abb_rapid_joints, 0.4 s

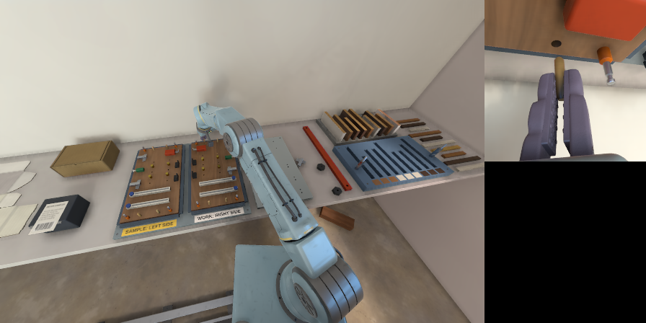R joints -30 63 5 51 -14 54 -25, 694 415 55, 25 25 -94, -67 74 1, 6. Torso joints 488. Base. Head 2 49. Camera 17 187 656, 65 2 -76, 3 -100 0
MoveAbsJ [-30.2,63.4,4.9,50.6,-14.1,53.5,-24.6], vmax, fine, tool0;
g_MoveTo 6.0;
Set_torso [488.0];
Set_base [0.0,0.0,0.0];
Set_head [1.5,49.4];

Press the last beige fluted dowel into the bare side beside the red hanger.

MoveAbsJ [-30.4,63.5,4.6,52.5,-14.0,51.0,-23.6], vmax, fine, tool0;
g_MoveTo 0.0;
Set_head [1.4,49.4];
